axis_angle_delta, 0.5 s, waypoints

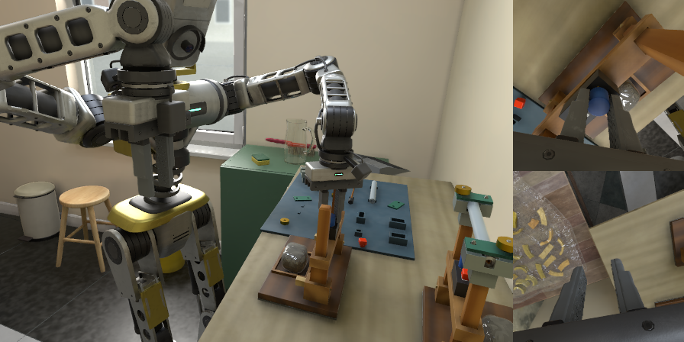R 400 -329 343, 0 0 -100, -20 98 0, 29. L 491 45 172, 1 0 -100, -67 -74 -1, 21. Base. Camera 790 -615 532, -57 75 -34, 79 61 2

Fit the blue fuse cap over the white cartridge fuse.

right position: 0.3 0.0 -0.1; rotation: 0.11 0.99 -0.06 0.2
left position: 0.0 0.1 -0.7; rotation: 0.16 0.87 -0.47 0.6; gripper: 0.0
base: 0.0 0.0 0.0
